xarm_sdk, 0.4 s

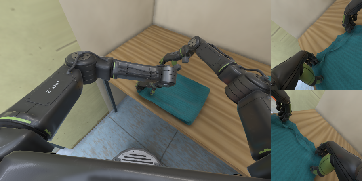R 641 -141 32, -1 -2 -100, 41 91 -2, 45, tips 15 17 125, 21 77 126, 4 77 126, -13 78 122, -28 79 109. L 465 -23 34, -2 -4 -100, -69 -72 4, 45, tips 15 -17 125, 21 -77 126, 4 -77 125, -13 -78 122, -27 -79 109. Base. Head 6 54. Camera 96 6 542, 58 6 -82, 10 -100 0
right.set_servo_cartesian([640.9, -141.2, 31.9, -178.9, -0.2, 155.6])
right.set_gripper_position(401)
right.move_thumb(14.7, 16.9, 124.6)
right.move_index(21.1, 76.7, 125.7)
right.move_middle(4.0, 77.5, 125.6)
right.move_ring(-12.5, 78.1, 121.8)
right.move_little(-27.5, 79.5, 109.2)
left.set_servo_cartesian([465.2, -23.1, 34.4, 177.7, -0.7, -43.6])
left.set_gripper_position(401)
left.move_thumb(14.6, -16.7, 124.6)
left.move_index(20.7, -77.1, 125.7)
left.move_middle(4.3, -76.8, 124.9)
left.move_ring(-12.7, -77.8, 121.5)
left.move_little(-27.4, -79.5, 109.2)
base.move(0.0, 0.0, 0.0)
head.move(5.6, 54.4)

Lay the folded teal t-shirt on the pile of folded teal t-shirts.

right.set_servo_cartesian([640.1, -141.7, 29.5, -178.9, -0.2, 155.6])
right.set_gripper_position(403)
right.move_thumb(14.8, 16.5, 124.7)
right.move_index(21.0, 76.7, 125.9)
right.move_middle(4.1, 77.6, 125.6)
right.move_ring(-12.6, 77.9, 121.8)
right.move_little(-27.5, 79.3, 109.2)
left.set_servo_cartesian([465.2, -24.0, 31.3, 177.7, -0.6, -43.6])
left.set_gripper_position(405)
left.move_thumb(14.7, -16.5, 124.6)
left.move_index(20.7, -77.3, 125.8)
left.move_middle(4.3, -76.9, 124.9)
left.move_ring(-12.7, -77.7, 121.5)
left.move_little(-27.6, -79.9, 109.4)
base.move(0.1, 0.0, 0.0)
